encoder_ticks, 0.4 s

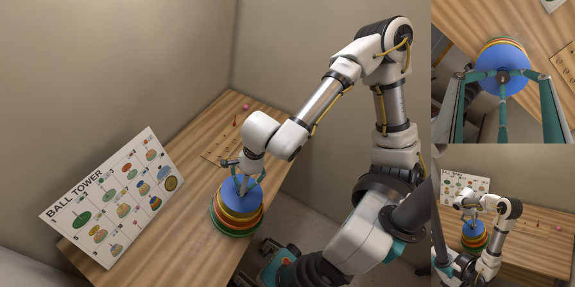R joints 152 7 -108 121 137 -60 152, 377 106 191, 0 0 -100, 51 -86 0, 34, tips 0 -23 199, 19 12 199, -21 11 199. Torso joints 245. Base. Camera 191 453 862, 45 -47 -76, -68 -73 5
3775,2125,816,3427,3609,1364,3772,34,0,-23,199,19,12,199,-21,11,199,245,0,0,2048

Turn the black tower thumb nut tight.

3693,2158,880,3435,3532,1294,3462,45,0,-30,199,24,14,199,-25,14,199,245,0,0,2048
